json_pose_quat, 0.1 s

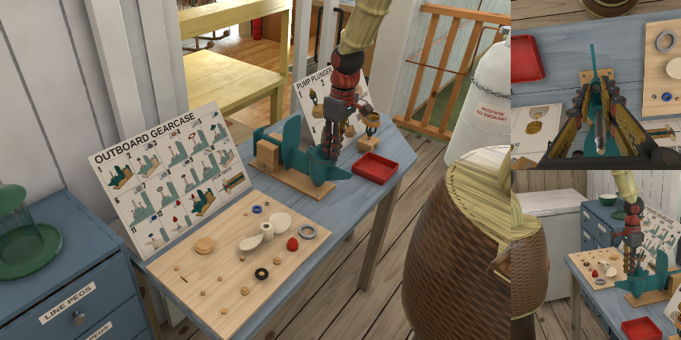R 541 -41 166, 0 0 -100, -17 98 0, 17. Base. Camera -74 652 764, 67 -45 -60, -56 -83 0
{"arm": {"position": [0.541, -0.041, 0.166], "rotation": [0.001, 0.087, -0.996, -0.002], "gripper": 0.017}, "base": [0.000, 0.000, 0.000]}

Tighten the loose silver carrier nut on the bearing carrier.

{"arm": {"rotation": [0.001, 0.088, -0.996, -0.001], "gripper": 0.025}}
